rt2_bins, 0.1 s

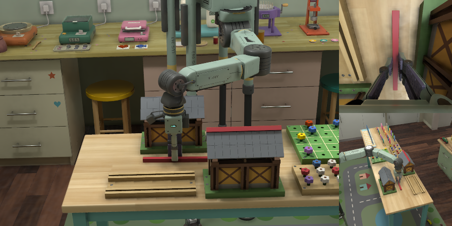R 672 -448 27, 0 0 -100, -92 40 0, 13. Base. Camera 2033 -976 831, -85 32 -41, 37 93 -3

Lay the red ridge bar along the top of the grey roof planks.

0 128 128 137 128 128 128 255 128 128 128
